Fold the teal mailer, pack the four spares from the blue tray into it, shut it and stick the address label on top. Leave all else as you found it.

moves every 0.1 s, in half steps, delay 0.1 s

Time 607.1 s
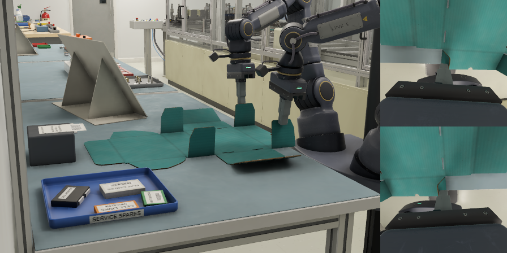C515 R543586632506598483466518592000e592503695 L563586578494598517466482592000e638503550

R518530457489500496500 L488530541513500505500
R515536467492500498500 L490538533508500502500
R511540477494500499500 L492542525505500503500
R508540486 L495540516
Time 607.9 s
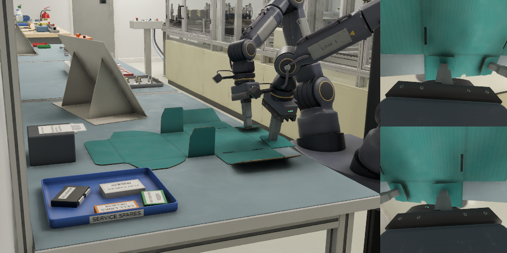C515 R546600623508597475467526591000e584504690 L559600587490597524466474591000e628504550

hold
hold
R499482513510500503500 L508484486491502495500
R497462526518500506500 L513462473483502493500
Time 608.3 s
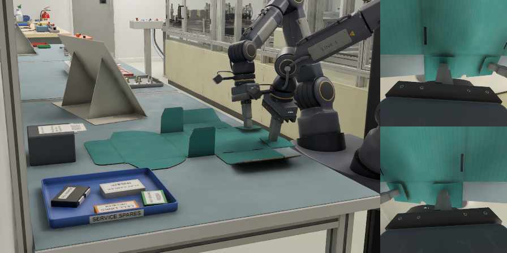C515 R546599624508597478466523591000e585504690 L560599586492597522466477591000e629504550

R495464529515500502500 L519462460
R495482529508500498500 L517476450496500500500
R492492530506500497500 L512486444497508501500
R490492529506500497500 L505488447497516501500
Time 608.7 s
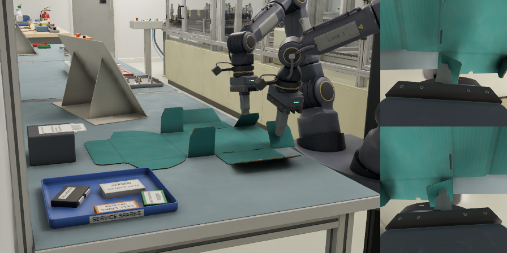C515 R544594632508599487467515593000e587503692 L563593574494598516470483594000e636503550

R492492530506500497500 L486490453497530501500
R496492530505500496500 L467492462495544501500
R499494530506498494500 L453494477494550503500
R504496530507498495500 L448496493494548503540
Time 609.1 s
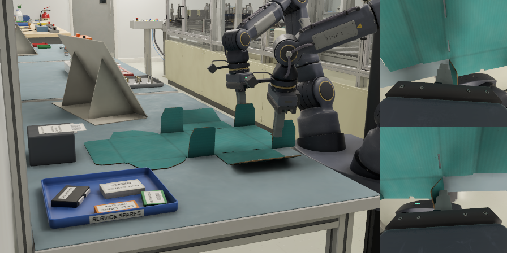C515 R543593637511599491466513593000e588503692 L556592568497599515498485599000e630505548

R513498526506500497500 L448498509494548503540
R521498524506500497500 L451498525494548503540
R526500520506500497500 L458500533494548503540e444518500
R528502516505500496500 L461502540494548503540
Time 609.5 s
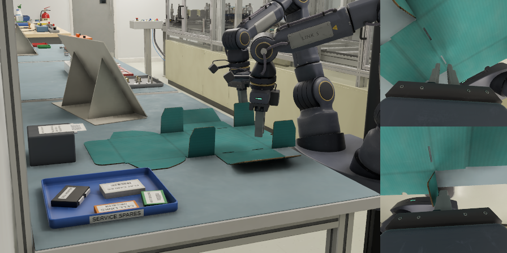C515 R546593643514599496467509594000e590503694 L545591572500599510535490593032e617508548

R530502513505498496500 L461502542495548504540
R531502511506498497500 L462502545495550504540
R531504511506500497500 L465502544494550503527
R530504508505500496500 L465504544494548503500
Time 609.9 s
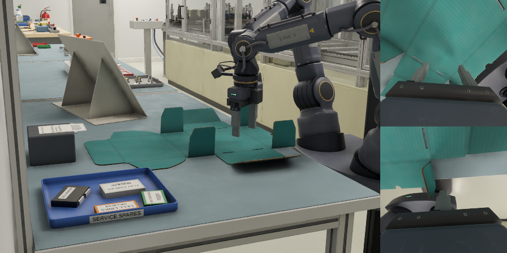C515 R552594645517599500466506594000e593503696 L536592581501600506567495574088e606512551

R530504504506500494500 L467514541496548502500
R527506497507500495500 L473526535496548502500
R521510487506500497500 L482540522495546504500
R515512479505500496500 L493548512495540504500
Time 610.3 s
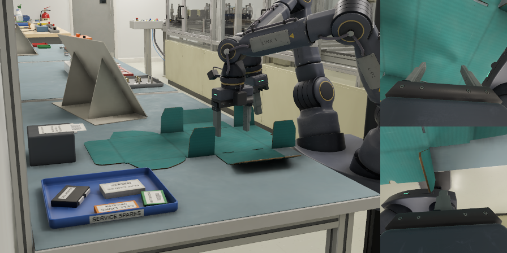C515 R558595645520598505466502594000e592503695 L530598589501600502590499544088e596517554

R510510478505498496500 L500540504496524502500
R507508481505498496500 L501526503
R503504490504500498500 L503518502
hold
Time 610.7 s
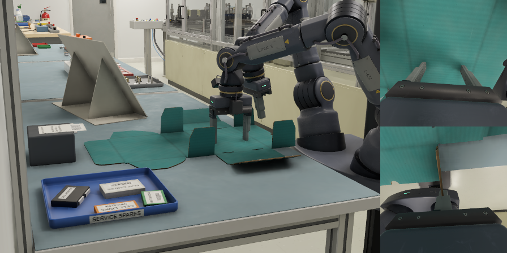C515 R559597641523597508466500594000e587503691 L529602590500600500594500534088e594518554

L503518499500500500500
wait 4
R503498499
hold
hold
R500498500
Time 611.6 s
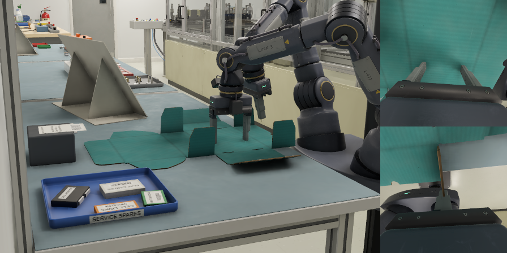C515 R559597641523597508466500594000e587503691 L529602590500600500594500534088e594518554

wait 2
R489498498
R480494498
R478484494
R479472492
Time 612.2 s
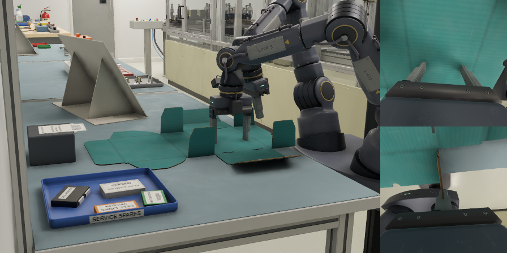C515 R556596640523597508466500594000e586503690 L529602590500600500594500534088e594518554

R472458488498500503500
R464450486498500508500
R456452484496500511500
R447460481495500513500 L504518500
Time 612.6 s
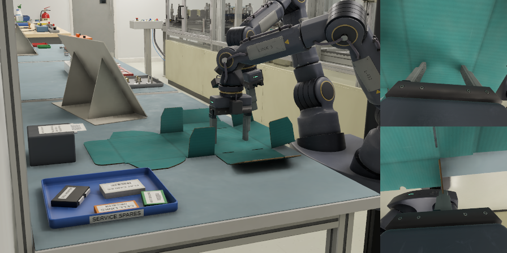C515 R550587638520598507466500594000e586503690 L529602590500600500594500534088e594518554

R441470478495500516500
R438482476495500516500
R437496477495500513500
R438508480497500510500
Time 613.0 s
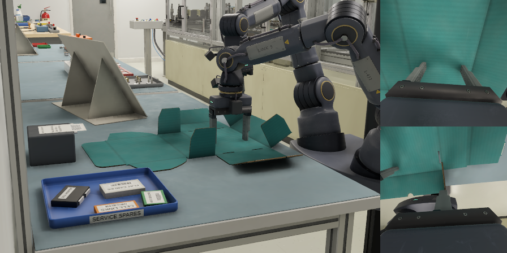C515 R538580633510599503466500594000e582504687 L529602590500600500594500534087e594518554

R444520481498500508500
R453526485499500506500
R471526490
R484520495499498502500
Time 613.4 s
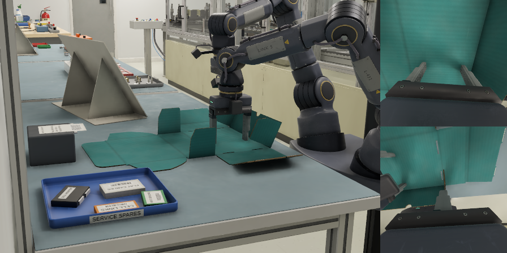C515 R526581629505600502466500594000e576505682 L529602590500600500594500534087e594518554

R481496493498498503500
R465476489500500504500
R436468474499500506500
R412474465498500508500
